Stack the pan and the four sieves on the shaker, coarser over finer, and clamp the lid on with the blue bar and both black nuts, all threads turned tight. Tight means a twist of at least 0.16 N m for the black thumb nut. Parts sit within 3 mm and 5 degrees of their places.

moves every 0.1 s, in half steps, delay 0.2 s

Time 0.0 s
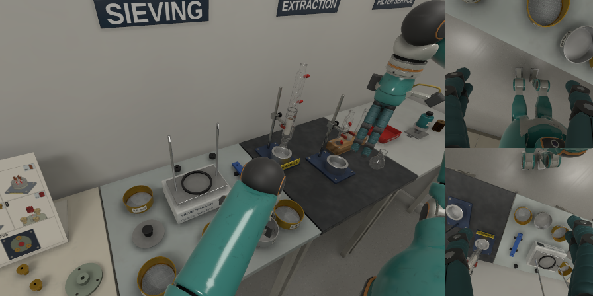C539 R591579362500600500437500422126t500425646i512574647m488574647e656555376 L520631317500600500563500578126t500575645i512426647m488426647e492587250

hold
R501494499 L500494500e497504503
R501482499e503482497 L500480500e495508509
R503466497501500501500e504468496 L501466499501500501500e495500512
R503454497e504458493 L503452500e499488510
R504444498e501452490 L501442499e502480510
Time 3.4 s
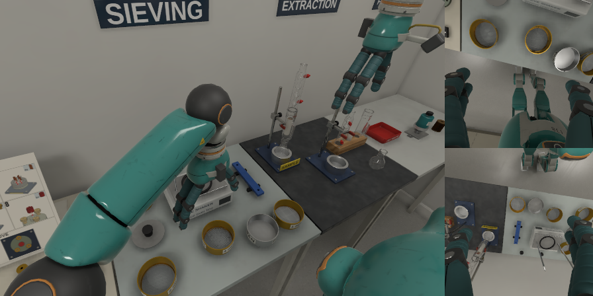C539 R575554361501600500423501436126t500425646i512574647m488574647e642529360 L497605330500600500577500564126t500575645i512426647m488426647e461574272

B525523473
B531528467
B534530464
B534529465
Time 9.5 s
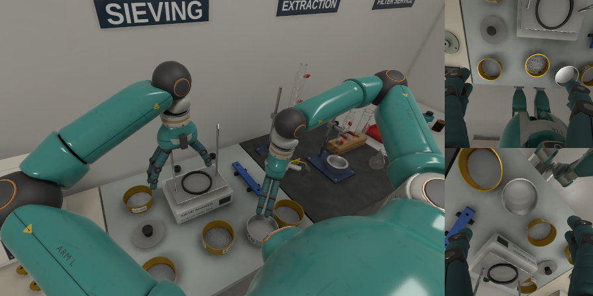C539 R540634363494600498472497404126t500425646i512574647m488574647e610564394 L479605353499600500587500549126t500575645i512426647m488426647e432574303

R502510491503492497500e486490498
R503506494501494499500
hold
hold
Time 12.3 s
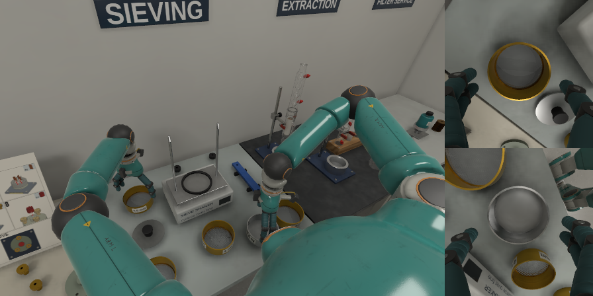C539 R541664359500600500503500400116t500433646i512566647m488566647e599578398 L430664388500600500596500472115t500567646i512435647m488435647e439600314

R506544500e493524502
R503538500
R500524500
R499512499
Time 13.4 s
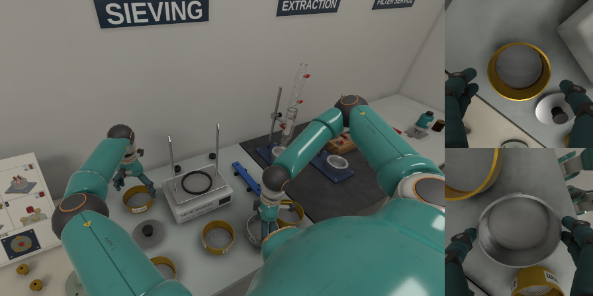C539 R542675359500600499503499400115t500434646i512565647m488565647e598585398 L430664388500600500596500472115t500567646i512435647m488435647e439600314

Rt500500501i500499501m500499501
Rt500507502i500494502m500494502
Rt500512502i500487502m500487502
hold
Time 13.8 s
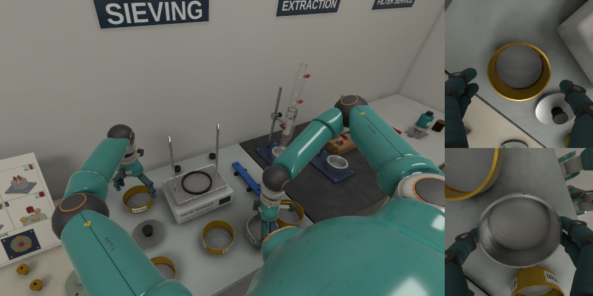C539 R542675359500600499503499400101t500442646i512560647m488560647e598585398 L430664388500600500596500472115t500567646i512435647m488435647e439600314

R499496501t500516500i500487500m500487500
R491474508501502501500
R477446514501504501500
R453430528501506499500
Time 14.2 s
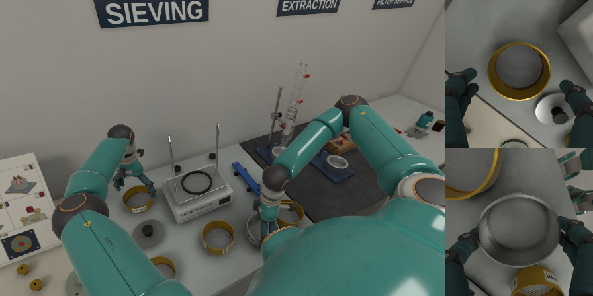C539 R542675359500600499503499400098t500442646i512557647m488557647e598585398 L430664388500600500596500472115t500567646i512435647m488435647e439600314

R430428542501508499500
R415432550500508500500e458462490
R409440550499506501500e451468489
R405446546500506500500e437482487
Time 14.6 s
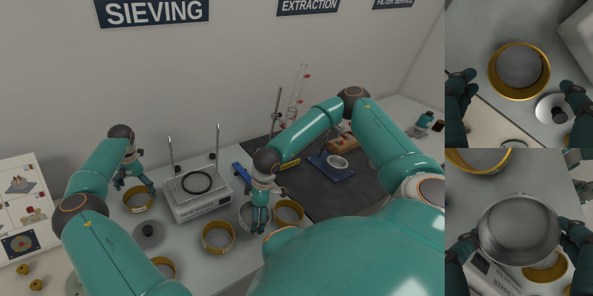C539 R532662365500600501499501400098t500442646i512557647m488557647e594577397 L430664388500600500596500472115t500567646i512435647m488435647e439600314

R400454537500508500500e428494484
R395466524500508500500e418500478
R393482520501508501500e411508471
R403496545501508501500e422518473
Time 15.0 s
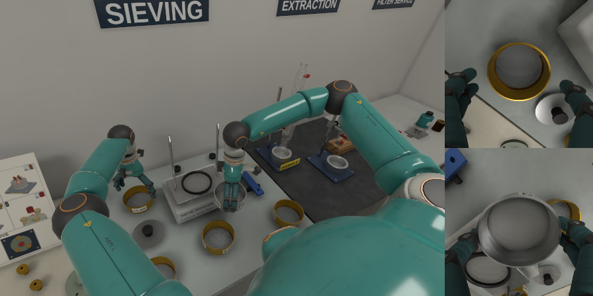C539 R511650375501600500493500400098t500442646i512557647m488557647e581573394 L430664388500600500596500472115t500567646i512435647m488435647e439600314

R419498575501508501500
R441502584500508500500
R453500576501506501500
R468502560501506501500
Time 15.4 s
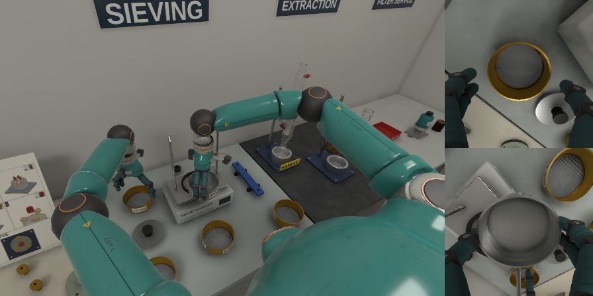C539 R490647385501600500487500401098t500442646i512557647m488557647e564576388 L430664388500600500596500472115t500567646i512435647m488435647e439600314

R480502544
R490500523
R498500509
hold
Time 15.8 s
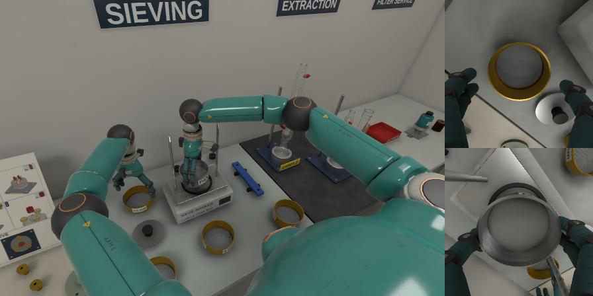C539 R483647397501600499484500401098t500442646i512557647m488557647e555581384 L430664388500600500596500472115t500567646i512435647m488435647e439600314

hold
R507502495 L500514500
R514504491 L501528501501500499500
R514506491 L503538500
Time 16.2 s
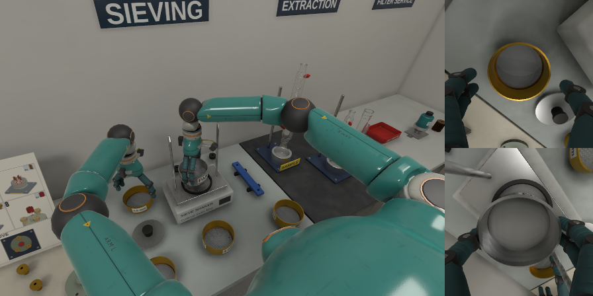C539 R482647399500600500484500401098t500442646i512557647m488557647e555581383 L430664388500600500596500472115t500567646i512435647m488435647e439600314

R507506495 L501538499
R503508497 L499532499
R500508500 L499522499
R500510500 L500512500
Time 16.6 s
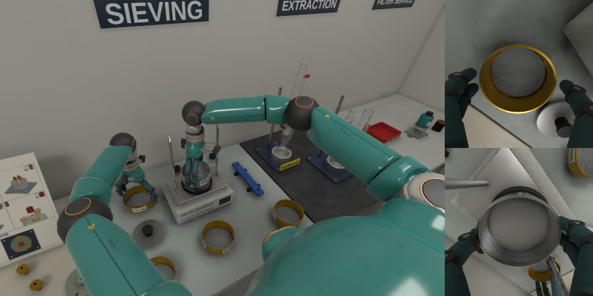C539 R484649397500600500484500401098t500442646i512557647m488557647e557581385 L430672388500600500596500472115t500567646i512435647m488435647e439604314

R500510500
R499510499
R499508499
R500510500
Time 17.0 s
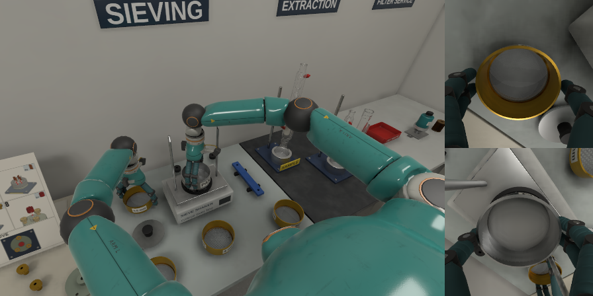C539 R484651397500600500484500401098t500442646i512557647m488557647e557582385 L430674388500600500596500472115t500567646i512435647m488435647e440605315

R500510500
R500508500
R500510500
R499508501
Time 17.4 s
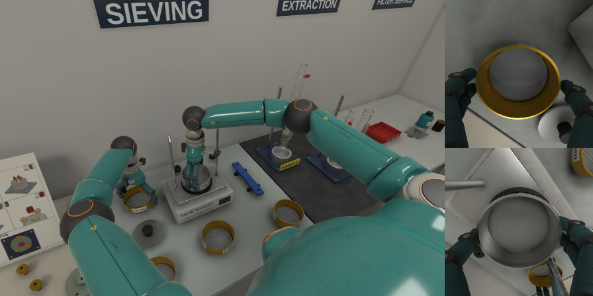C539 R484653397500600500483500401097t500442646i512557647m488557647e557583385 L430674388500600500596500472115t500567646i512435647m488435647e440605315

hold
hold
R499496501
R499484501
R499474501
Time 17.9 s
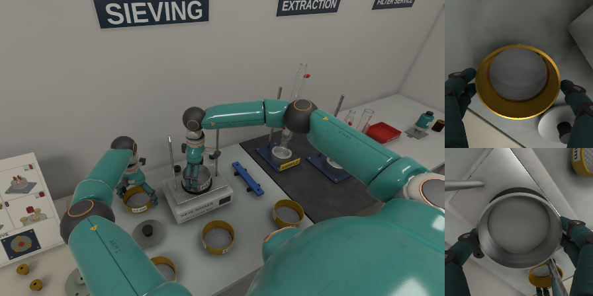C539 R484653397500600500484500401097t500443646i512557647m488557646e557583385 L430674388500600500596500472115t500567646i512435647m488435647e440605315

R499472501
R497478506
R494488513
R492496515
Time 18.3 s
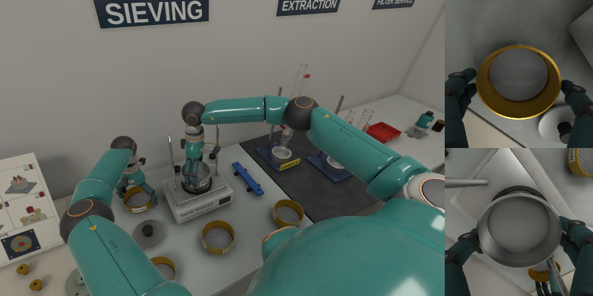C539 R484648397500600500484500401097t500442646i512557647m488557647e557581385 L430674388500600500596500472115t500567646i512435647m488435647e440605315

R493498510
R497500506
hold
R500500500
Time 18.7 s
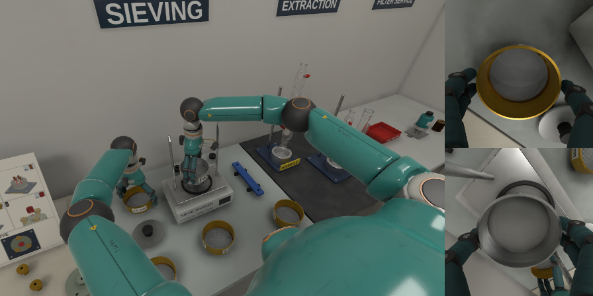C539 R483647400500600500484500401097t500442646i512557647m488557647e555581384 L430674388500600500596500472115t500567646i512435647m488435647e440605315

hold
R501500499
R507502490498500496500
R510506482498500493500
R508508483500500494500
R504508490
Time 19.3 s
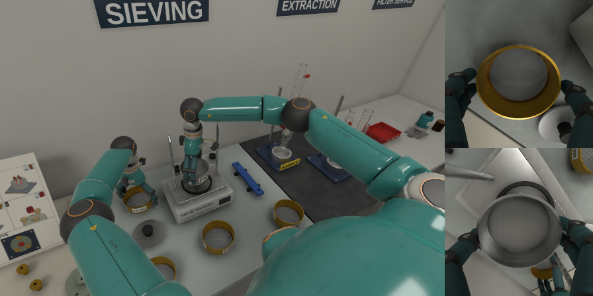C539 R483647399501600500484500401097t500442646i512557647m488557647e555581384 L430674388500600500596500472115t500567646i512435647m488435647e440605315

R503508497
R500510500
R500510500
R500510500
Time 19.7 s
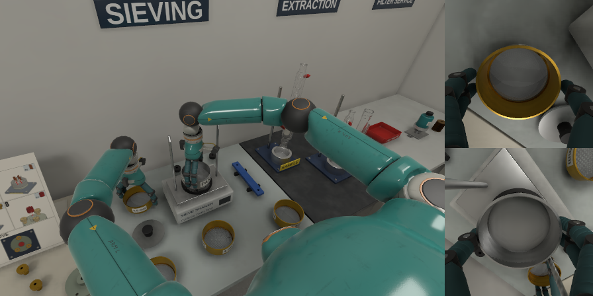C539 R484649397504600500484500401097t500442646i512557647m488557647e555582384 L430674388500600500596500472115t500567646i512435647m488435647e440605315

R500510500
R500510500
R500508500
R500508500
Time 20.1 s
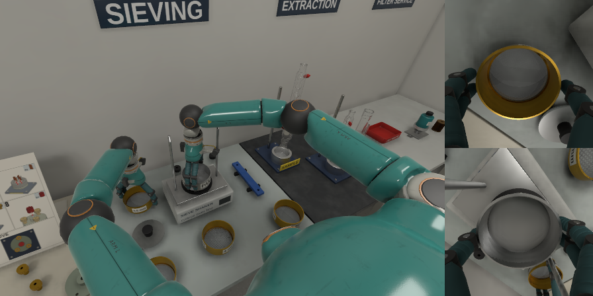C539 R484652397504600500484500401097t500442646i512557647m488557647e555583384 L430674388500600500596500472115t500567646i512435647m488435647e440605315

R500508500
R500508500
hold
hold
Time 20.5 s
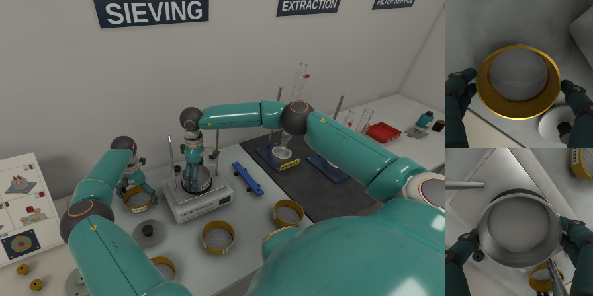C539 R484654397504600500484500401097t500442646i512557647m488557647e555584384 L430674388500600500596500472115t500567646i512435647m488435647e440605315

Rt500511501i500490501m500491501 Lt500495500i500503500m500503500
Rt500504501i500497501m500497501 Lt500487500i500511500m500511500
R500502500t500499500i500501500m500501500
Rt500498500i500502500m500502500 Lt500493500i500505500m500505500
Rt500497500i500503500m500503500 Lt500501501i500499501m500499501
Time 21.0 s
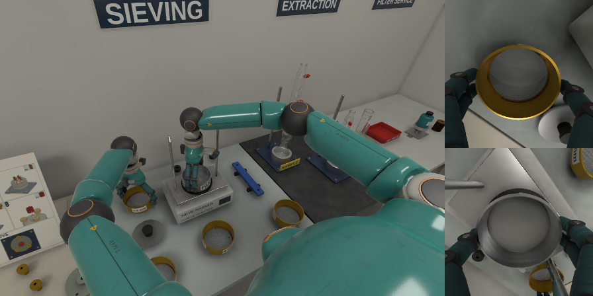C539 R484654397504600500484500401099t500441646i512558647m488557647e555584384 L430674388500600500596500472102t500559646i512441647m488441647e440605315

R500496500t500496500i500504500m500504500 Lt500494502i500504502m500504502
R500470500500500503500t500493500i500507500m500507500 Lt500487502i500510502m500510502
R500438500502500507500
R500406500 Lt500486500i500512500m500512500
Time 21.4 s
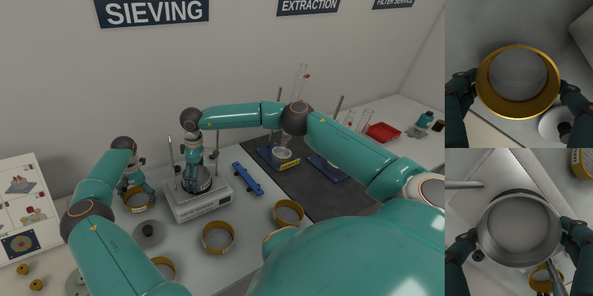C539 R484653397504600500484500401107t500438646i512561647m488561647e555584384 L430674388500600500596500472100t500558647i512441648m488441648e440605315

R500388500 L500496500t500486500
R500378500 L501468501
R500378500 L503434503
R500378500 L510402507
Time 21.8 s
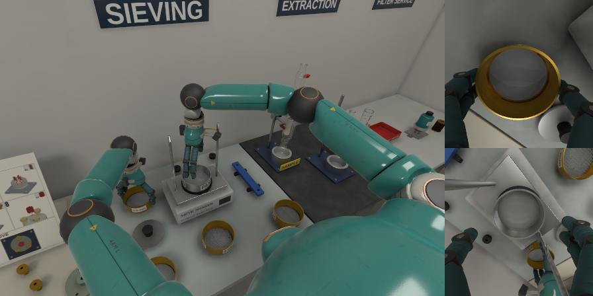C539 R484632397501600500483501401116t500433646i512566647m488566647e558574384 L430673388500600500596500472098t500557646i512443647m488443647e440605315

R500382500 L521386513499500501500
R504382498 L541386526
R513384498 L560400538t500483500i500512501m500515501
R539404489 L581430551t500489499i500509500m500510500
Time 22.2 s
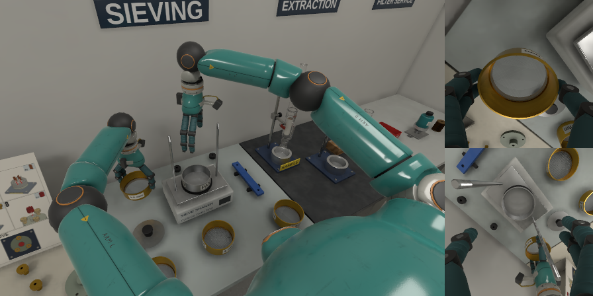C539 R484608397501600500483500401116t500433646i512566647m488566647e556562379 L432655389500600500596500472097t500557646i512444647m488442647e439595315

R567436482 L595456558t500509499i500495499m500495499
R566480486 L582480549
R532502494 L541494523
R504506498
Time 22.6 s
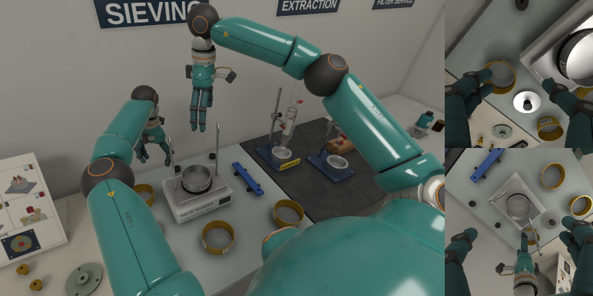C539 R494587394501600501483501401116t500433646i512566647m488566647e562551377 L452638401500600500596500471074t500545646i512454648m488454648e451587326

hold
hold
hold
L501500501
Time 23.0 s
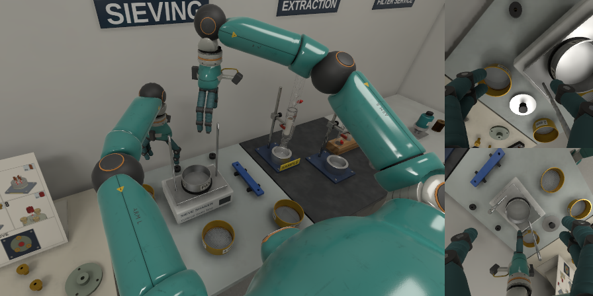C539 R496588393501600500483500401116t500433646i512566647m488566647e567551380 L454638402500600500596500472088t500553646i512448647m488448647e455586328

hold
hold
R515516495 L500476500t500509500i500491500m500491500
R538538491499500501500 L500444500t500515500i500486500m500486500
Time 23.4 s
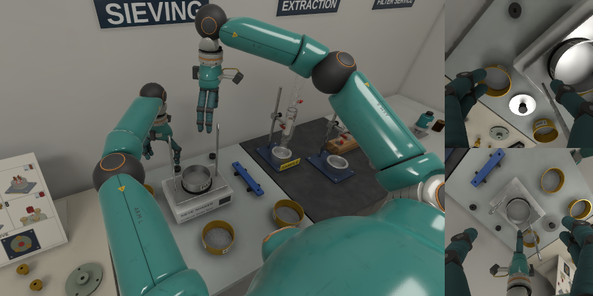C539 R496588394501600500483500401116t500433646i512566647m488566647e567551380 L454638402500600500596500472088t500553646i512448647m488448647e455586328

R560560487500500503500 L500410500
R575576482 L500388500
R582584477 L482386490
R584588476 L456402474
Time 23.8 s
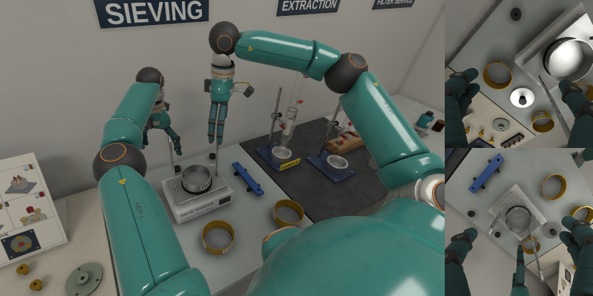C539 R506598391500600501483501401116t500433646i512566647m488566647e577553386 L454623402500600500596500472114t500567646i512436647m488435647e457580329

R582588477 L427448459t500499500
R581588478 L409502448
R582590477 L415556451
R582588477e577528504 L438592464
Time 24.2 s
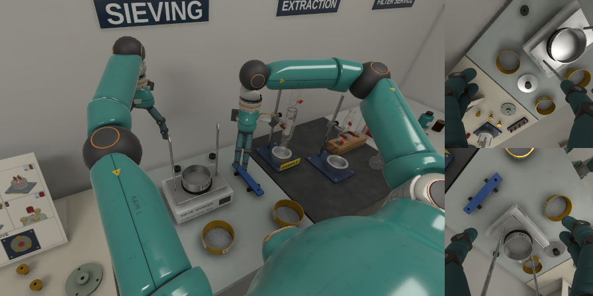C539 R525618386500600500483500401116t500433646i512566647m488566647e597560393 L443607396500600500596500471116t500568646i512435647m488434647e457569327

R584586478e574526499 L469614480
R585588480e571530496 L488622492
R584588481 L499624499
R582588480501500499500 L501628499
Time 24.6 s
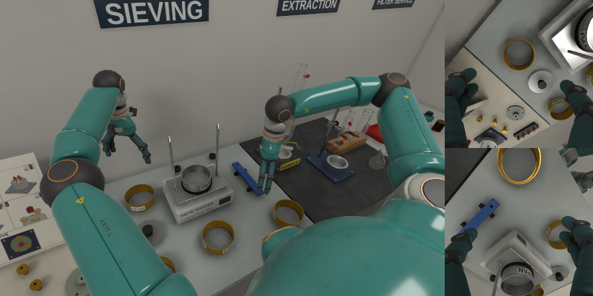C539 R543637381500600500483500401116t500433646i512566647m488566647e614566394 L431628389500600500596500471116t500567646i512435647m488434647e441580317

R574580480 L503614500
R561572482 L503598500501500499500
R546558488 L500576500
R531544493 L499556499
